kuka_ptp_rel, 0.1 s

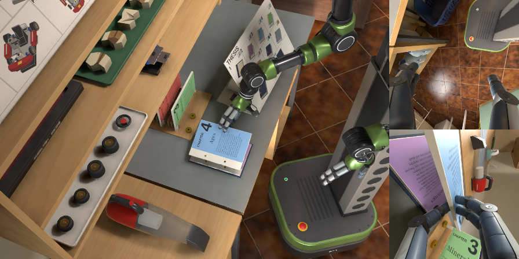R joints -9 -15 101 6 -67 -31, 486 -91 99, 70 50 -51, 36 36 86, 2, tips 0 -11 145, 12 8 145, -12 8 145. L joints 1 -51 132 0 -105 1, 136 222 118, 28 1 -96, -96 -3 -28, 126, tips 0 75 145, 12 -74 147, -12 -74 147. Torso joints 816. Base. Camera 670 799 1485, -4 -55 -84, -98 19 -8

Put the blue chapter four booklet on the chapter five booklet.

R: PTP_REL {A1 -0.49, A2 0.88, A3 -0.71, A4 -0.84, A5 -2.00, A6 1.00}
R: GRIP(0.0)
R: SET_middle({middle_x 0.0, middle_y 1.0, middle_z 0.4})
